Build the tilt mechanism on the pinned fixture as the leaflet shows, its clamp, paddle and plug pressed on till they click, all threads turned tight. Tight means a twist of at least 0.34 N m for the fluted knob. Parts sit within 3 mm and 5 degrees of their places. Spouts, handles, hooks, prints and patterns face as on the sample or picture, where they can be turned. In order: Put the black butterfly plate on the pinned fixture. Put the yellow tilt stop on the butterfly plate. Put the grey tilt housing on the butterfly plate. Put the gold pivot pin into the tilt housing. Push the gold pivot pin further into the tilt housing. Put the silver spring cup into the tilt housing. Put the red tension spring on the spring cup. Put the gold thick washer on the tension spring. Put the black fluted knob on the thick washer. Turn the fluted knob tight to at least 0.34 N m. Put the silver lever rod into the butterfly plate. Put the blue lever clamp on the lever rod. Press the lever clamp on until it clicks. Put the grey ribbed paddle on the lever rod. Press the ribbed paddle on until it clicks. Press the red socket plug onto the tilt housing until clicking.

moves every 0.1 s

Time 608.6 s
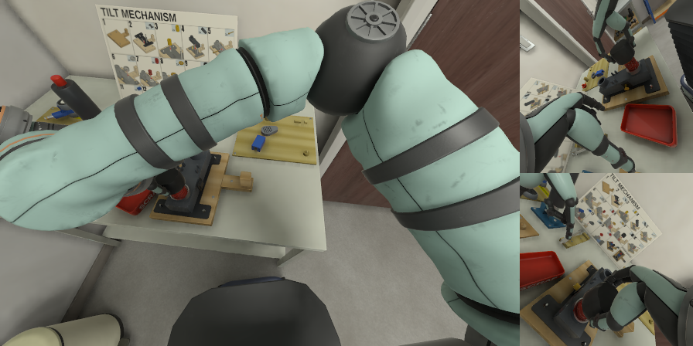C558 R455582295500600502507498600044t508510604i522566605m507568605e523524293 L413585307500600500413500452061t513511603i513411604m505463564e370529229 E494542

hold
hold
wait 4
Rt511518498i497491499m498490498 L502495500500495500500t500491500i499510499
Rt500501500i500499500m500499500 L502493502500490500500t500487497i499517491
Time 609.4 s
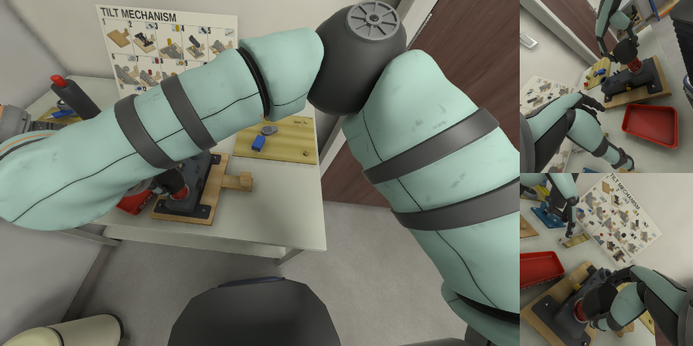C558 R455582295500600502508498600045t507510604i522566605m507568605e523524293 L413584307500600500415500447052t513506604i512418604m505463562e370529229 E494542

Rt500499500i500501500m500501500 L501493506500486501500t500485490i500516487
R503497498t501499500i500502500m500502500 L501495509500483501500t500487487i501511489
R503491498t502499500i499503500m500502500 L501497510501482501500t500489490i501510495
R503484499499500500500t502498500i499503500m500502500e503487497 L501499511501482501500t501489495i501510499
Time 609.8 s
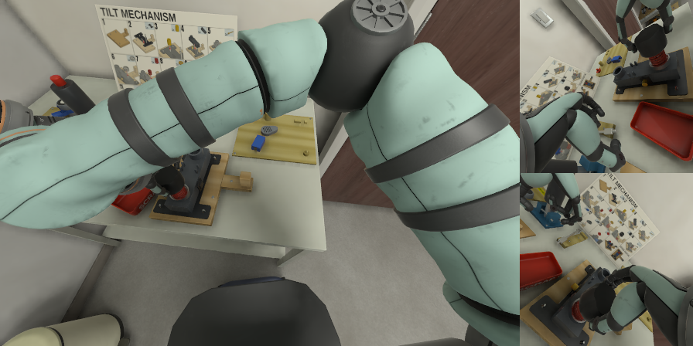C559 R455580294500600501510499600050t507507604i522570606m508571606e523522293 L412584312499600500432499427027t513489591i513436591m505463562e370529228 E494542

R509480503499494500500t503492500i499507500m499507500e513484501 L501500511501481500500t501490498i501510500
R517482506500488500500t504491500i499508500m499508500 L501501510501481500500t501490499i500505500
R524487509500483500500t504496500i499504500m498505500 L502502510501482501500t500496500i500501500
R528492512500482500500t502501500m499500500 L502502511501482501500t500500499i501503498m500500499
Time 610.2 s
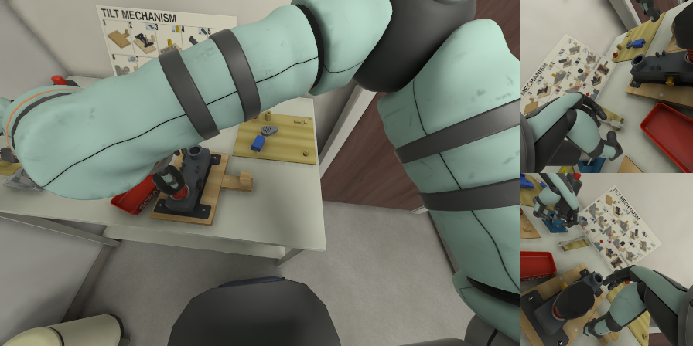C558 R463574298500600501489499599064t512500604i521576606m506578606e534519297 L412585317498600501455500411014t514479590i514442592m505463562e370529231 E494542

R530495513500482500500i499499500m499498500 L501502511500481501500t500505500i500502500m501500500
R529497512500481500500t501502500 L501502510500481501500t500499500
R529498512500481500500e545531513 L501503510501481501500t501497501m500500501
R530498512500482500500e545532509 L501503510501481501500
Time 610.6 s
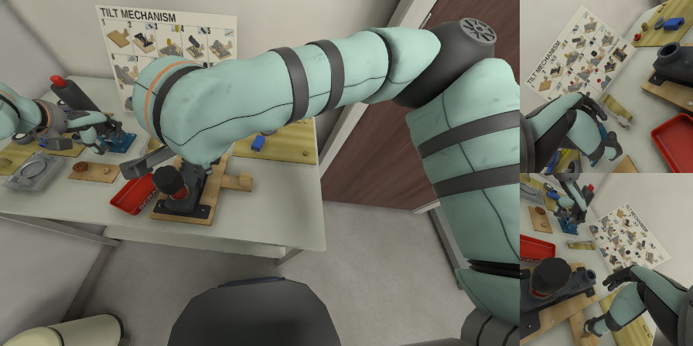C559 R476573304499600501461499592061t512503604i520576606m506576606e554529304 L412587322497600500483500402013t514479591i514444592m505464562e371531236 E494542

R529499512500482500500e544530504 L501503510500481500500t500497499i500504499m499500500e504503518
R529499512500482499500e543529500 L501503510500481501500t501492497i502509496m500500497
R529499512500482499500 L501503510501481501500t500499499i500501499m500500499
R529501512500481500500 L501504510501482501500t500501501i499497501m500500501
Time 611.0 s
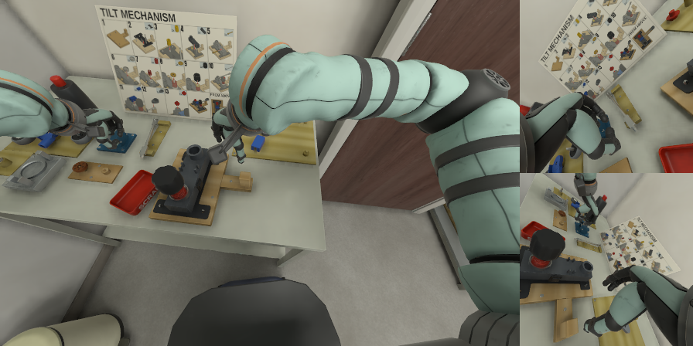C559 R488573310499600500437499578061t513503604i520576606m505576606e574541304 L412589327496600499512500401006t515475589i515448590m505464561e372532243 E494542

R529501512500481500500e537531491 L501503510500482501500i499495502
R529501512500482499500e532529489 L501503509500481501500
R529502512500481499500 L500504509500481501500
R529502512500481500500 L501504509500482500500
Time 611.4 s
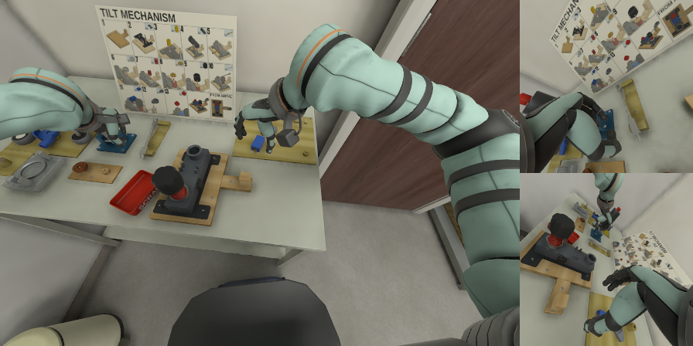C558 R501574315499600500417500556061t513503604i520576606m505576606e589553299 L412592332496600498539500408010t514477591i515445591m505464562e375534252 E494542

R529503512500481500500 L501504510500482500500
R529503512500481499500 L501504510500481501500
R528504512501482499500 L501505509500481501500
R528506512501482500500 L500505509500482501500
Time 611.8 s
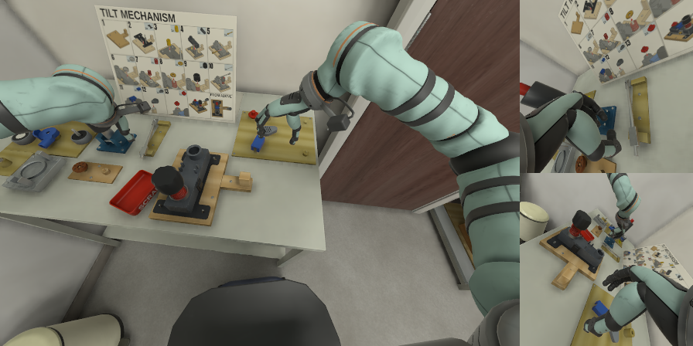C559 R513577321499600500405499531061t513503604i520576606m505576606e599558293 L412594336496600496564499423010t514477591i515445591m505464562e381536261 E494542

R528507511500481500500 L500505509500482501500
R526508510500481499500 L500505509500481501500
R520510508500485499500 L500505509500481501500
R513510505500489500500 L500505509500482501500
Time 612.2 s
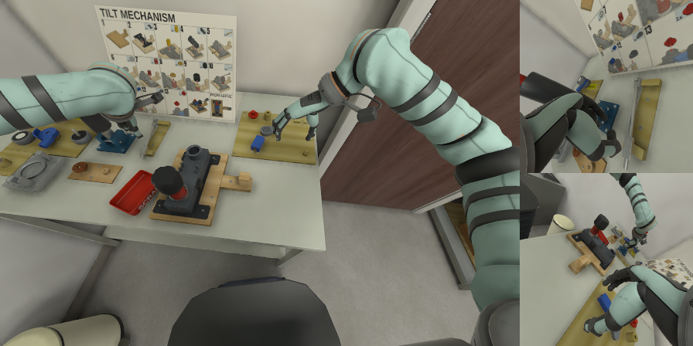C559 R523581326499600499400499506061t513503604i520576606m505576606e603562289 L411598341496600494583500445010t514477591i515445591m505464562e387538269 E494542

R506505502501493500500 L500506509500482500500e520501520
R502501500 L500506508500482500500
L500505508500482501500
L500505508499482501500
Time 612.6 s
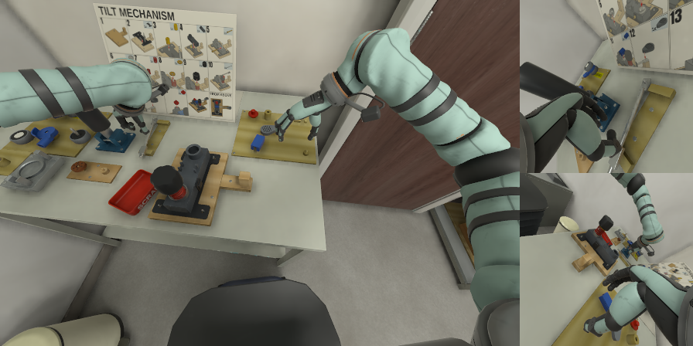C559 R524582326499600500400499501061t513503604i520576606m505576606e604563288 L411600345498600493595500470010t514477591i515445591m505464562e396537277 E494542

L500506507499482500500
L500507506500482500500
L500508506500482500500
L500508505500482500500
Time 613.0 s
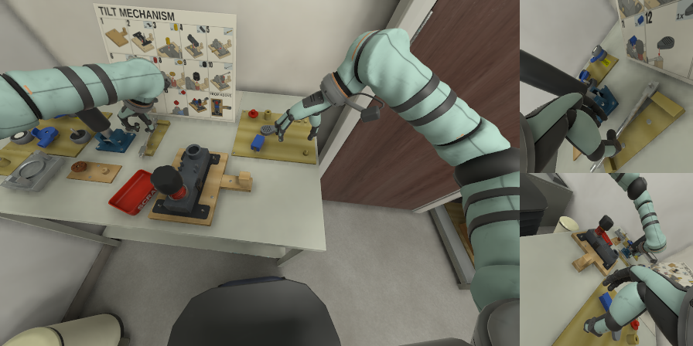C559 R524582326499600500400499501061t513503604i520576606m505576606e603563288 L411604348500600491600499499010t514477591i515445591m505464562e405540283 E494542

L500507503500485500500
L500505501500489501500
L500502499500494501500
hold
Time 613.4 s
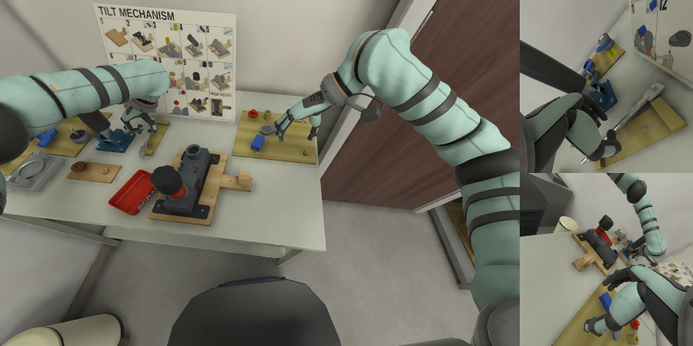C559 R524582326499600500400499501061t513503604i520576606m505576606e603563288 L411607349501600491599500513010t514477591i515445591m505464562e411543287 E494542

hold
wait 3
R499498499 L499499498
hold
hold
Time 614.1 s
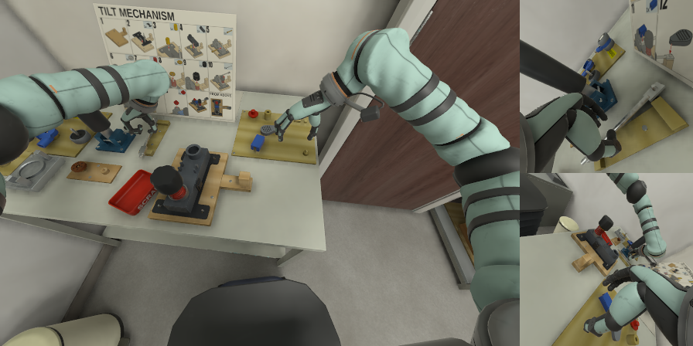C559 R524582326499600500400499501061t513503604i520576606m505576606e603563288 L411607349501600491599500512010t514477591i515445591m505464562e411543287 E494542

hold
L500502498
L499507498
L499509498500499499500
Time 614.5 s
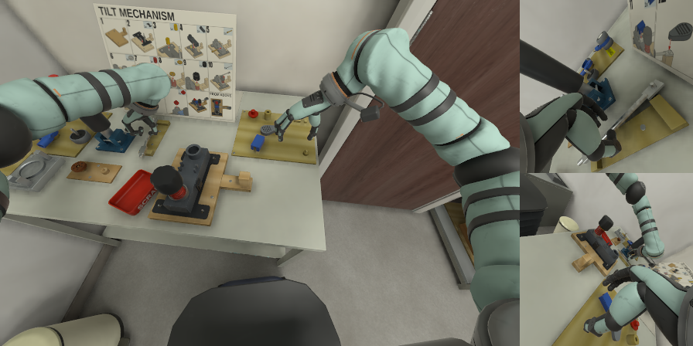C559 R524582326499600500400499501061t513503604i520576606m505576606e603563288 L411609349501600491599500513010t514477591i515445591m505464562e411544287 E494542

L500508498
L500505498500500500500
L500503498
hold
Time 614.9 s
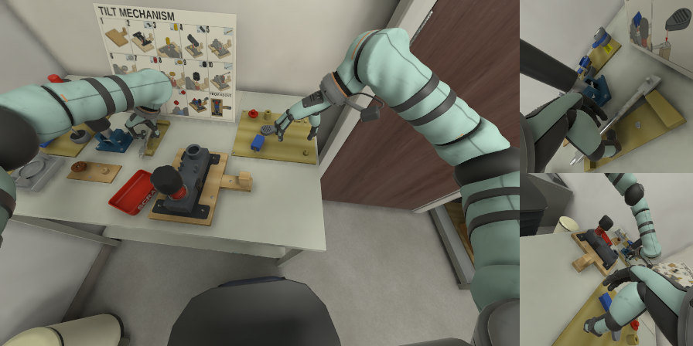C559 R524582326499600500400499501061t513503604i520576606m505576606e603563288 L411612349502600490599500513010t514477591i515445591m505464562e411546287 E494542

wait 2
Lt500495500i500505501
hold
Li501505500
Li501506500
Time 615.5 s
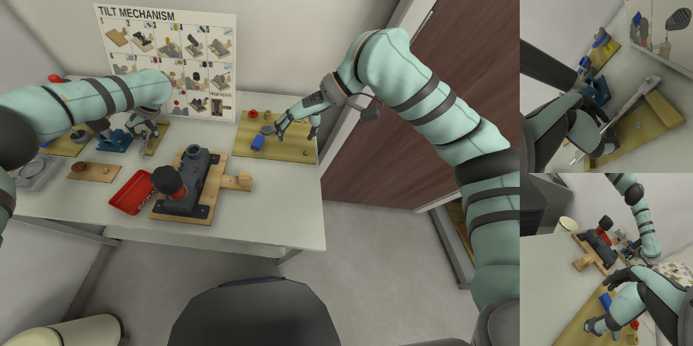C559 R524582326499600500400499501061t513503604i520576606m505576606e603563288 L411612349502600491599500513004t515473591i515449592m505464562e411546287 E494542

Lt500499500i501506500
Lt500499500i500506500
Lt500497500i500505499
Lt500500499i500502498
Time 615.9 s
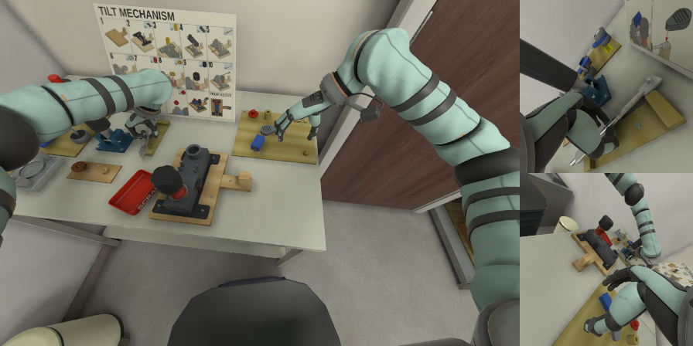C559 R524582326499600500400499501061t513503604i520576606m505576606e603563288 L411612349502600491599500513000t514472591i515454593m505464562e411546287 E494542

Lt501497497i501503497m500500498
Lm500500497
Lt501495498i501504498
Lt500496499m500500497
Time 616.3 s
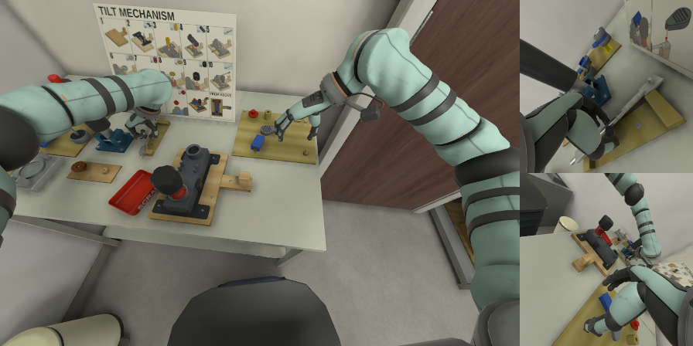C559 R524582326499600500400499501061t513503604i520576606m505576606e603563288 L411612349502600491599500513000t515471590i516455591m505464559e411546287 E494542

hold
Lm500500497
hold
L500496499
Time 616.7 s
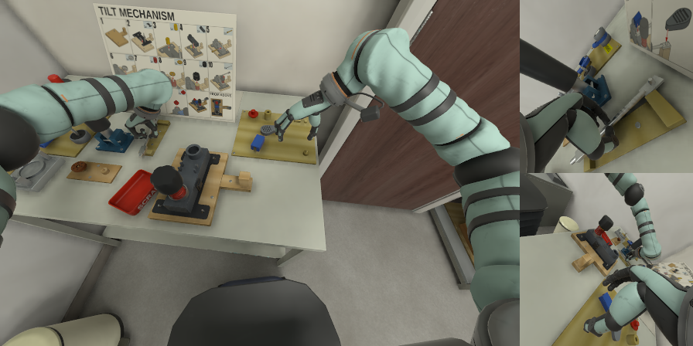C559 R524582326499600500400499501061t513503604i520576606m505576606e603563288 L411612349502600491599500513000t515471590i516455592m505464556e411546287 E494542

L500492498m500500498
L502486497500504500500
L505480495501510500500
L509476493501514500500
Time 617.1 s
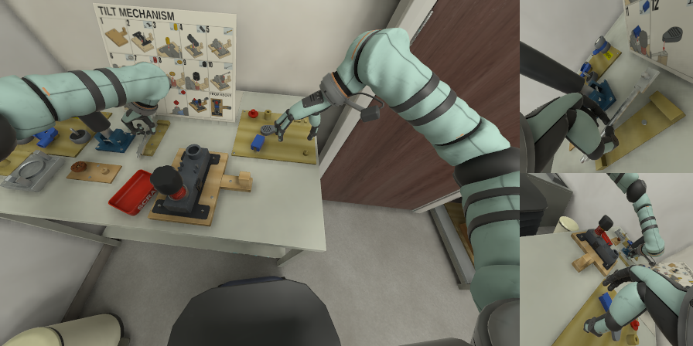C559 R524582326499600500400499501061t513503604i520576606m505576606e603563288 L413606348500600492600500503000t515471590i516455592m505463555e408542285 E494542

L513475490501516500500
L516477488500517500500
L519479487500518499500
L520481486501518499500
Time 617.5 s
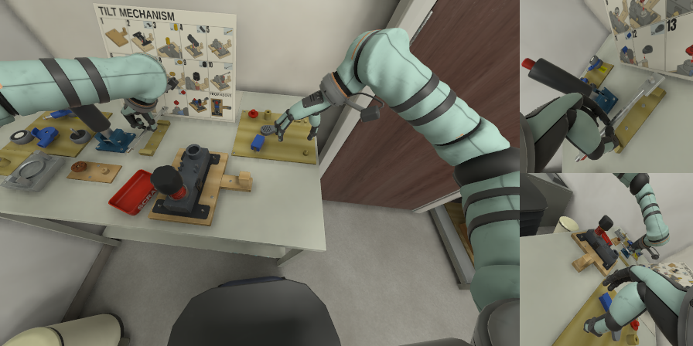C559 R524582326499600500400499501061t513503604i520576606m505576606e603563288 L420597343499600493597500476000t515471590i516455592m505464555e402535281 E494542

L521482485501517500500
L522483485500517500500
L522484485500517499500
L522486485500517499500
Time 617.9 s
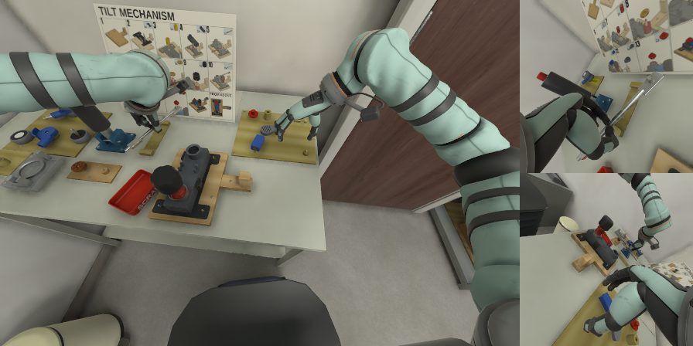C559 R524582326499600500400499501061t513503604i520576606m505576606e603563288 L430590337497600495587500451000t515471590i516455592m505464555e398530277 E494542

L523487484500518499500
L523487484500518499500
L523488484500517499500
L523489484500517499500
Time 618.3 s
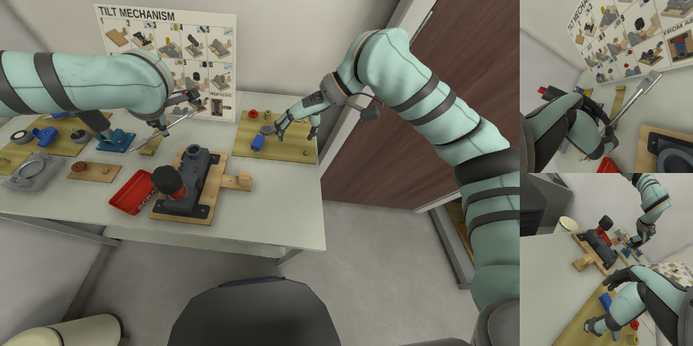C559 R524582326499600500400499501061t513503604i520576606m505576606e603563288 L440585330497600496570500429000t515471590i516455592m505464555e396528275 E494542

L523491484500517499500
L524492484501517499500
L525492483501518499500
L524494483500518499500
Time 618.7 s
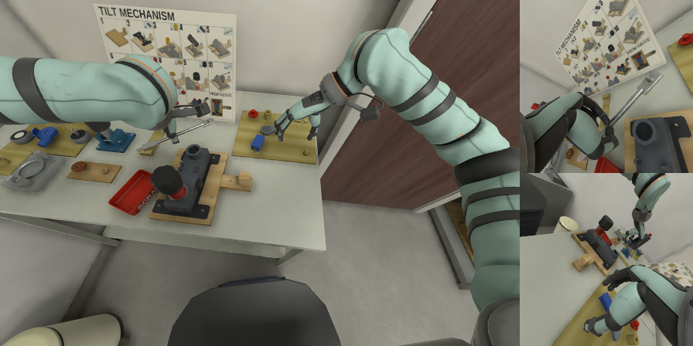C559 R524582326499600500400499501061t513503604i520576606m505576606e603563288 L451582323497600499548500412000t515471590i516455592m505464555e395528274 E494542

L524496483500517499500
L524498483500517499500
L525499483500518499500e500512504
L524503484500518499500e501515505
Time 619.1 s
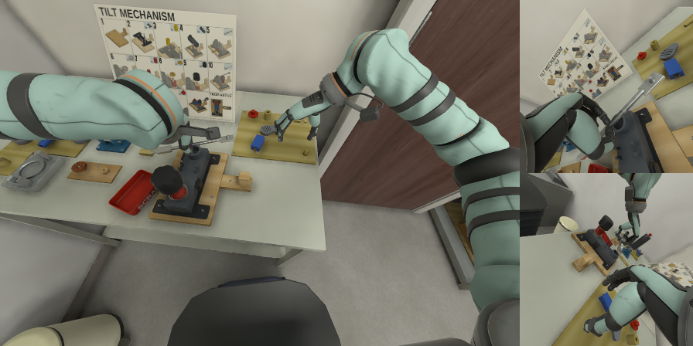C559 R524582326499600500400499501061t513503604i520576606m505576606e603563289 L462583316498600500523500403000t515471590i516455592m505464555e395530275 E494542

L522508484500517498500
L519513486499517498500
L515518489500517499500
L510519492500515499500
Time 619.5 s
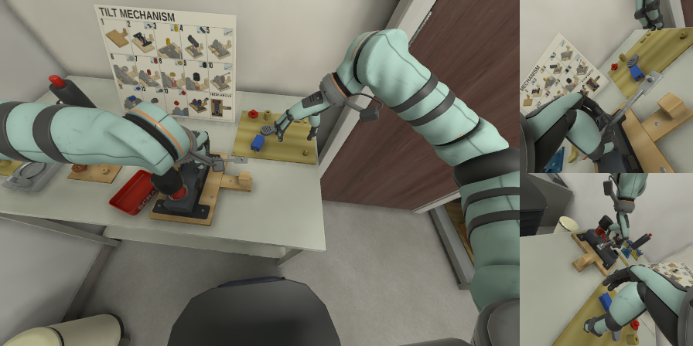C559 R524582326499600500400499501061t513503604i520576606m505576606e603563289 L470590311499600500496500400000t515471590i516455592m505464555e395538277 E494542

L505516496500511499500
L501509498500507499500
hold
L500499498
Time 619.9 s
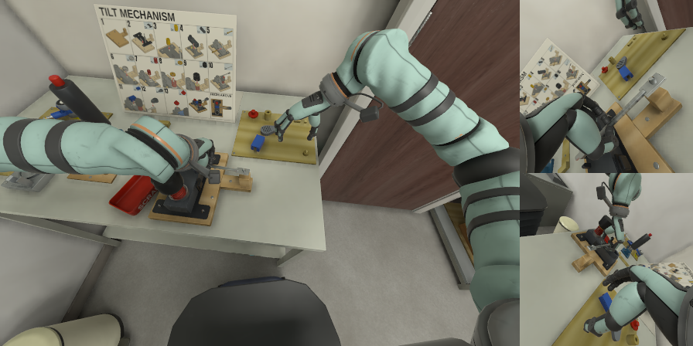C559 R524582326499600500400499501061t513503604i520576606m505576606e603563289 L471594310500600500488500401000t515471590i516455592m505464555e394543276 E494542

hold
hold
hold
L500498500500498500500
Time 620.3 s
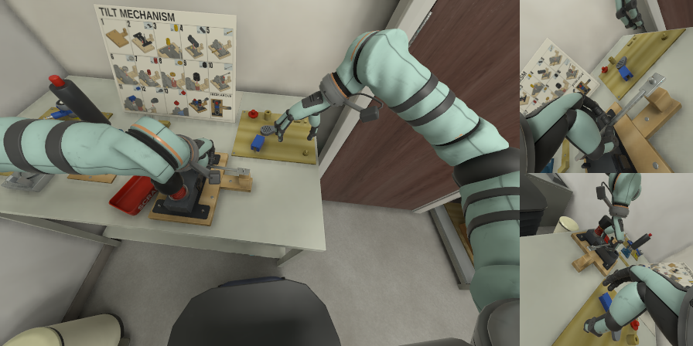C559 R524582326499600500400499501061t513503604i520576606m505576606e603563289 L471594310500600500488500401000t515471590i516455592m505464555e394543276 E494542

L500498500500496499500
L500498499499495498500
L500498499499495499500
L500501499
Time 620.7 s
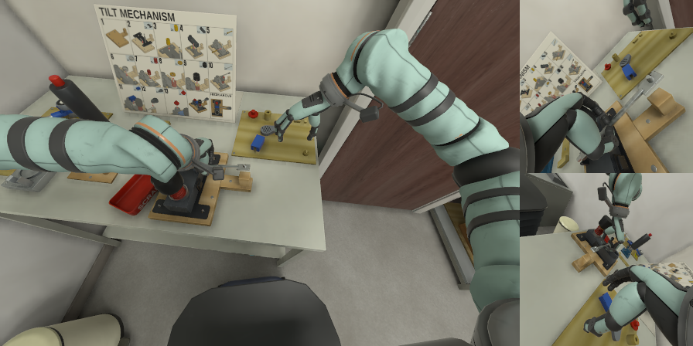C559 R524582326499600500400499501061t513503604i520576606m505576606e603563289 L471594311502600499495499400000t515471590i516455592m505464555e395542277 E494542

L500503499500499500500
L498502499
L497501499
L498503499t501496498i500504499m500499499
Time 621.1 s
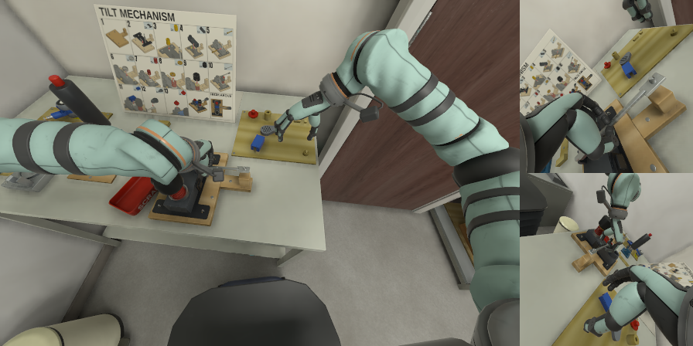C559 R524582326499600500400499501061t513503604i520576606m505576606e603563289 L470596311502600499496499400000t515471590i516455592m505463555e394544277 E494542

L500504499501500501500
L500502499
L500500499500500501500
hold
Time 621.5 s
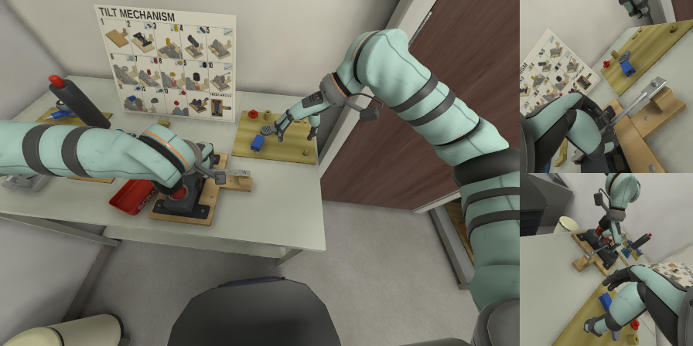C559 R524582326499600500400499501061t513503604i520576606m505576606e603563289 L470598311500600499496499400000t515471590i516455593m505463554e395545277 E494542

hold
L499495498
L499492499
L500491499
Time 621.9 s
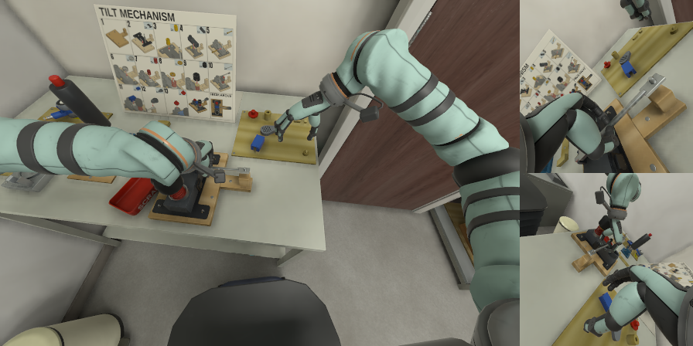C559 R524582326499600500400499501061t513503604i520576606m505576606e603563289 L470596311500600499496499400000t515471590i516455593m505463554e395544277 E494542

L500492499
L499495499
hold
L500498499
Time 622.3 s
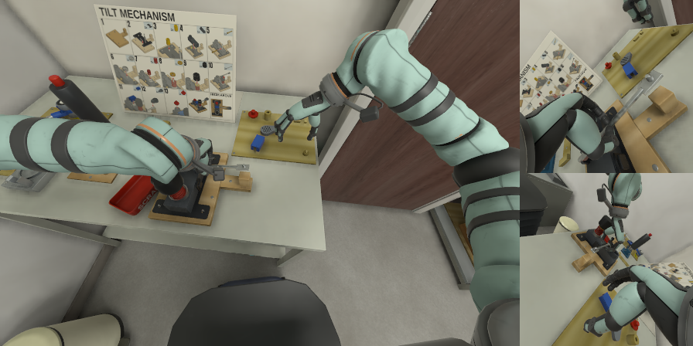C559 R524582326499600500400499501061t513503604i520576606m505576606e603563289 L470594311500600499496499400000t515471590i516455593m505463554e395542277 E494542

hold
hold
L502496498500501501500
L503496498501501502500
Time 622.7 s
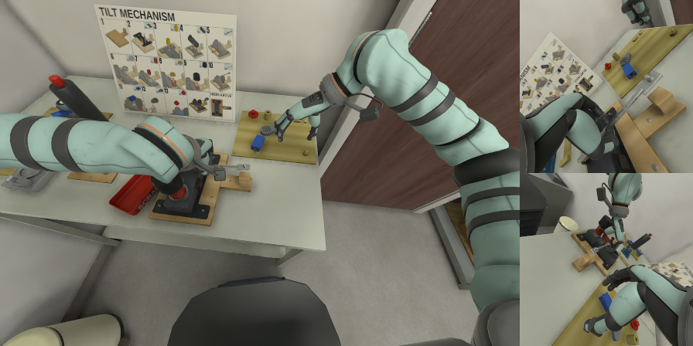C559 R524582326499600500400499501061t513503604i520576606m505576606e603563289 L471594310499600499495499400000t515471590i516455593m505463554e395542277 E494542

L502499498501501502500
L501503498
L498503499
L497501500
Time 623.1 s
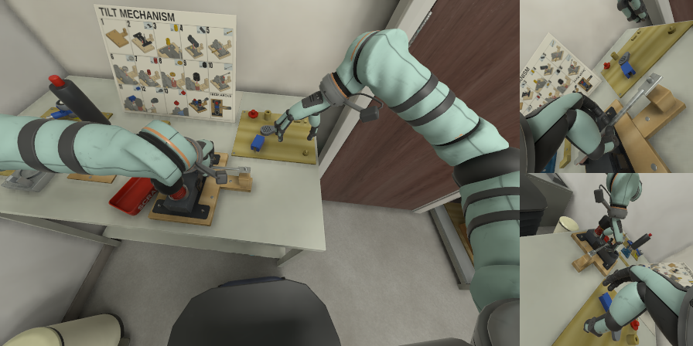C559 R524582326499600500400499501061t513503604i520576606m505576606e603563289 L470595310498600500494500400000t515471590i516455593m505463554e396543278 E494542

L498502499500500501500
L500504498
L501502499500500501500
hold
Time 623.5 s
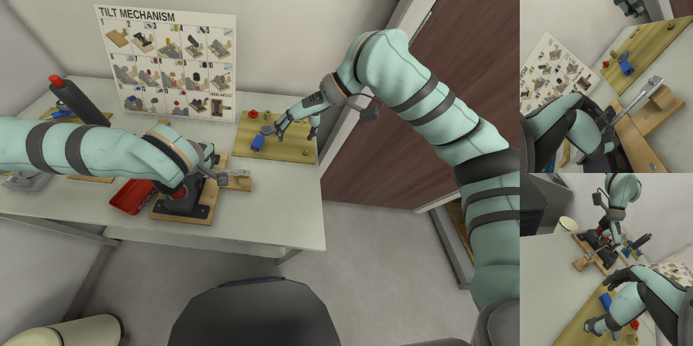C559 R524582326499600500400499501061t513503604i520576606m505576606e603563289 L470597311496600500494499400000t515471590i516455593m505463554e396544278 E494542

hold
hold
hold
L500495499i501504497
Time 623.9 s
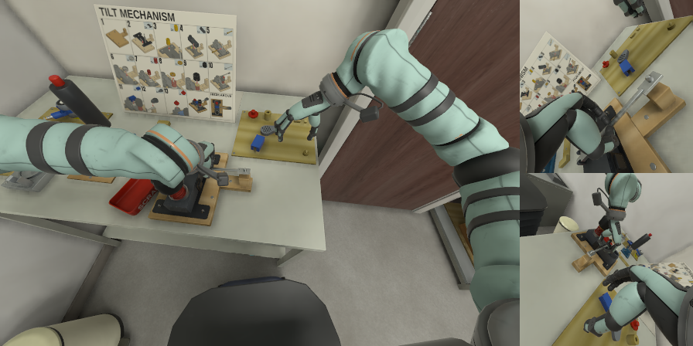C559 R524582326499600500400499501061t513503604i520576606m505576606e603563289 L470597310496600500494499400000t515471590i516455593m505463554e397544278 E494542

L500493499
L500492498
L500492498
L500494499
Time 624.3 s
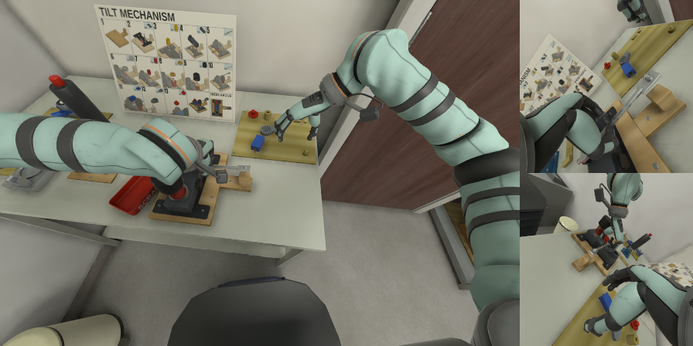C559 R524582326499600500400499501061t513503604i520576606m505576606e603563289 L470594310496600500494499400000t515471590i516455592m505463554e396542278 E494542

hold
hold
L500497499500501498500
L501497499500502496500
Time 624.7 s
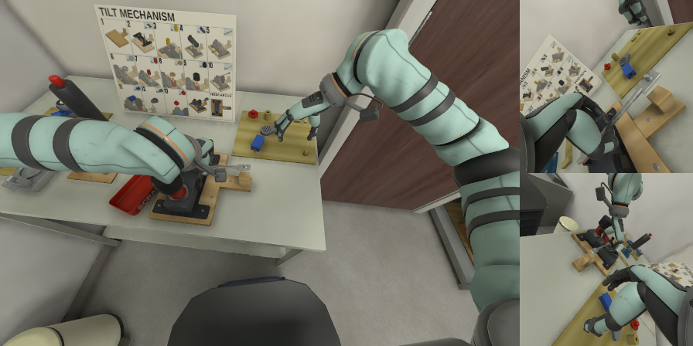C559 R524582326499600500400499501061t513503604i520576606m505576606e603563289 L471594310498600499493499400000t515471590i516455592m505463554e396542278 E494542

L501500499500502497500
L500503499
L498503499
L497501499
